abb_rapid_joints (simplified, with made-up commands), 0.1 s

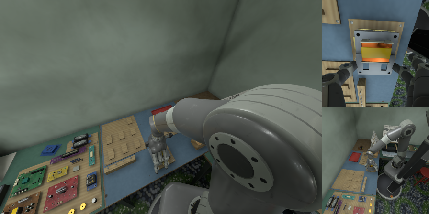R joints -65 8 -23 135 3 47 160, 301 265 66, -10 8 -99, -80 -60 3, 89, tips 0 -58 176, 30 94 176, 0 54 178, -30 95 176. Torso joints 665. Base. Camera 22 173 734, 72 14 -68, 20 -98 0
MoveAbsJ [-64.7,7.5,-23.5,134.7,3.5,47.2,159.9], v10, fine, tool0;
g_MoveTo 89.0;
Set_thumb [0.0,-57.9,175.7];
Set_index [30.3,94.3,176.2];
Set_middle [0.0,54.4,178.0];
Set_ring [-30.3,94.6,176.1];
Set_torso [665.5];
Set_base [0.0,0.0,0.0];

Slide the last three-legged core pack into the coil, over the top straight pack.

MoveAbsJ [-65.1,6.7,-23.5,135.0,2.7,47.0,161.0], v40, fine, tool0;
g_MoveTo 74.5;
Set_thumb [0.0,-40.9,174.7];
Set_index [30.3,93.6,177.1];
Set_middle [0.0,30.4,175.1];
Set_ring [-30.3,93.6,177.1];
Set_base [-0.1,0.0,0.0];
